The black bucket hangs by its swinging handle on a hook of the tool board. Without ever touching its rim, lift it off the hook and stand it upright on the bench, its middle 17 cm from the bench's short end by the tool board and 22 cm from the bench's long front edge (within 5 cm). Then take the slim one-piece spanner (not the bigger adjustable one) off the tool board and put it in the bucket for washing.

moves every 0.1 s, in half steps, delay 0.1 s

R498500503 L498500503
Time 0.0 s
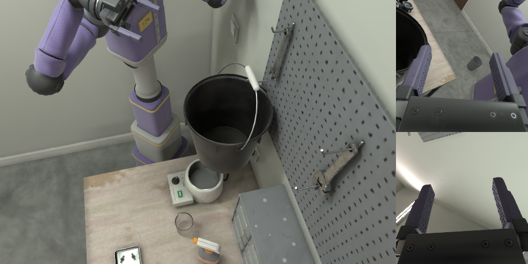C558 R473617391588508453548473584068e402652387 L508645458453513413418458538068e515689519

hold
R501500498498498503500 L498498503
R509504489496496510500e514508492
R517510480496492514500e524514491
R525516475495488520500e535516489
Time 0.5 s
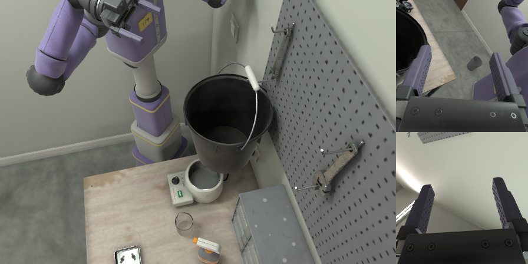C558 R474617389588511454547476585068e404653386 L508645458453513413418458538068e515689519

R536524473490482527500e542516489
R547532473487476532500e550516488
R560542479482468536500e563516490
R573550489475460541500e569514491
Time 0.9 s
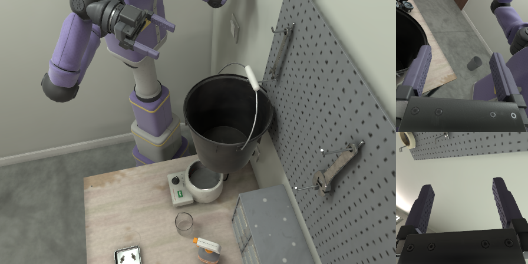C558 R483623383590526465538490592068e413656384 L508645458453513413418458538068e515689519

R584558501469452542500e580508496
R591564517464442543500
R593568532459434543500
R590568544454430540500
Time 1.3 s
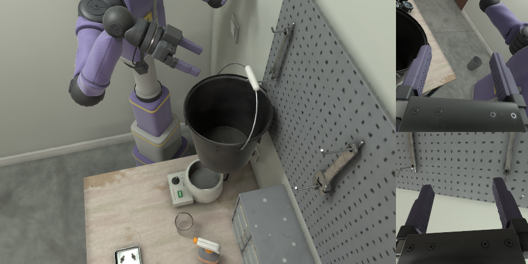C558 R501636382586550490500519598068e429658383 L508645458453513413417458538068e515689519

R583568556451424538500
R572564562450422535500e583474526
R561558561450424530500e574468529
R548554556453426527500e569468533 Le501498498
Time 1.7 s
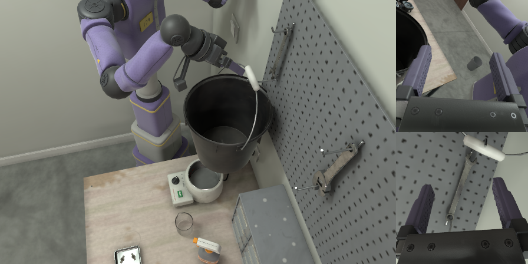C558 R521651392566574512441542569068e448655387 L508645458453513413418458538068e515689519

R534546547456430525500e561470538
R524536536463438522500e554472538
R516528527467448519500e548470537
R509520520472456515500e537474532
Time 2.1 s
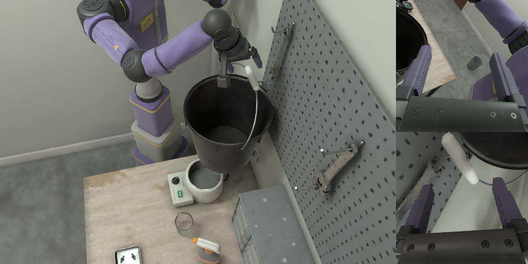C558 R530662403543589514410541513068e461648395 L508645458453513413418458538068e515689519

R503514514479466511500e526482526
R499508509486478508500
R498502503492488505500
hold
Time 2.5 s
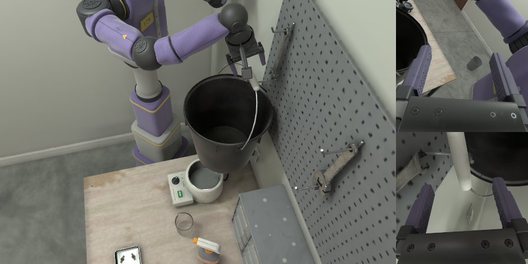C558 R533666406531595508407532481068e466644400 L508645458453513413418458538068e515689520

R493500500
R493500500
hold
R496502502498500499476
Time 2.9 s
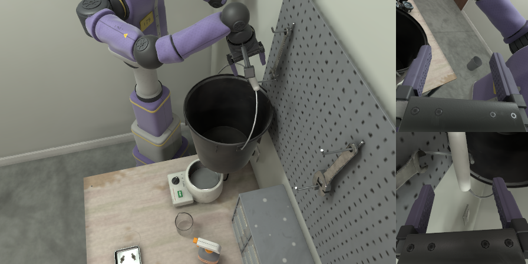C558 R533666406530595507407531479068e467644400 L508645458453513413418458538068e515689519

R501518503
R504536500
R506542501
R506540501
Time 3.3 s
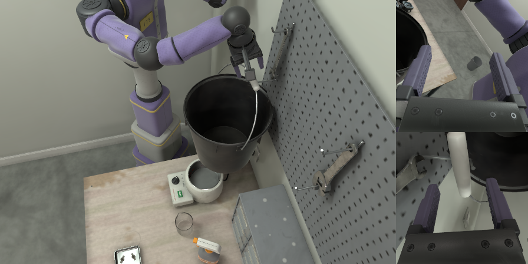C558 R534670406530595506407531479046e467646400 L508645458453513413418458538068e515689519

R506534501
R503528502
R498516503
hold
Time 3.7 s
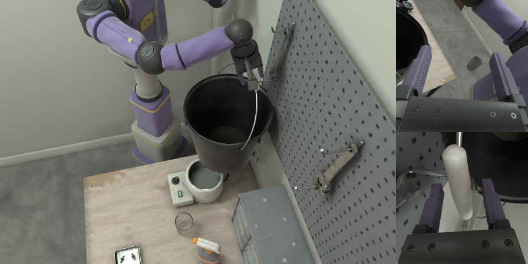C558 R537678406530595506407531479044e468650401 L508645458453513413418458538068e515689519

hold
R496498500500500500460
R496500500500500500460
R494500501500500500460
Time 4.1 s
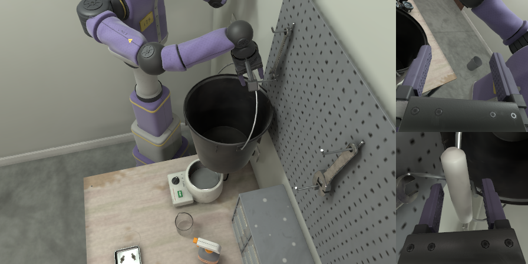C558 R537679406530595506407531479038e468650401 L508645458453513413418458538068e515689520

R494498501500500500469
hold
hold
hold
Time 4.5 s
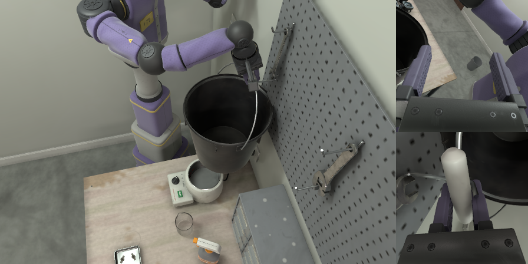C558 R537679406530595506407531479019e468650401 L508645458453513413418458538068e515689519

hold
hold
R493498500
R490498501
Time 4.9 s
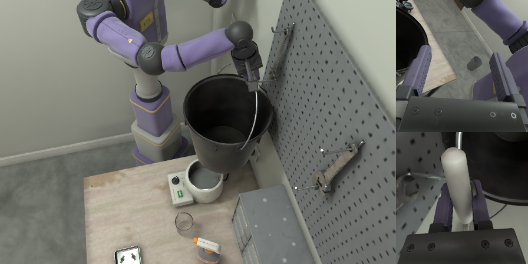C558 R537679406530595507407531479019e468650401 L508645458453513413418458538068e515689519

R487496501
hold
hold
R486474500
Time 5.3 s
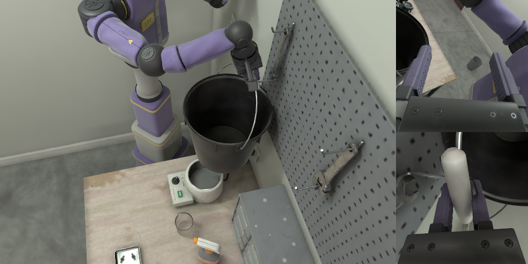C558 R537679406531595507407531479019e467650400 L509645458453513413418458538068e515689520

R479452499500500500500
R463452496499500497500
R445462489501502494500
R428476483503502492500
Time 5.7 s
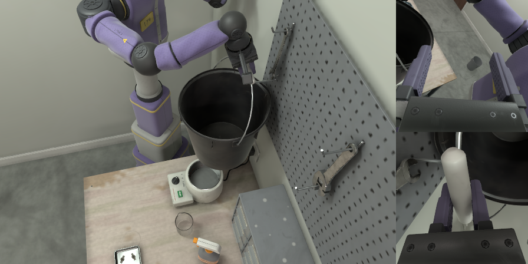C558 R531671406532594507408533479019e465647398 L508645458453513413418458538068e515689520

R416488480503502492500
R411496477501508494500
R409500472500516496500
R411506468499526497500
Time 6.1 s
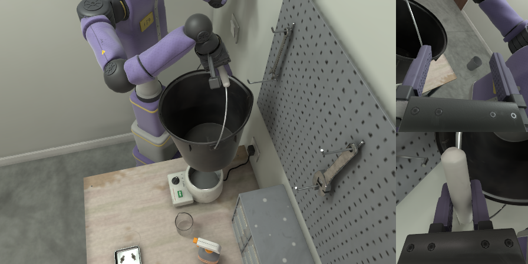C558 R514669400539592507409540485019e449650387 L508645458453513413418458538068e515689520

R413512465500532500500
R419514464500534500500
R423512464499536502500
R425514465499536502500
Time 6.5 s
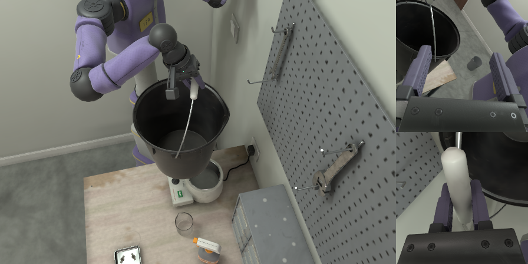C558 R496671392541591497409541508019e429653382 L508645458453513413418458538068e515689519

R425514465499536502500
R425512465499536502500
R424512467499538502500
R422514466499536502500
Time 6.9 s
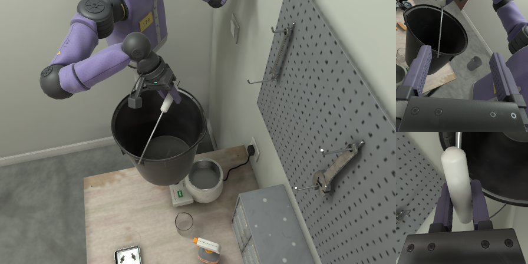C558 R479675383539591485415541533019e411652384 L508645458453513413418458538068e515689519

R422514466501536503500
R424512467501536503500
R426514468499536502500
R426522468498536503500
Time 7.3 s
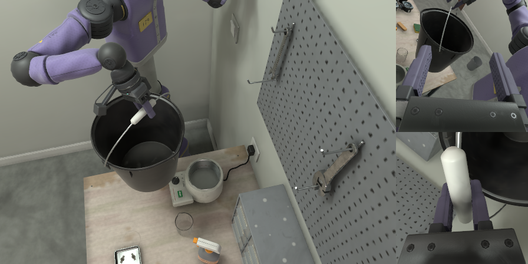C558 R463679375533591475428541556019e394648391 L508645458453513413418458538068e515689519

R426530468500536504500
R427548469501534503500e465492533
R430564473501532503500e473494528
R444578480501526503500
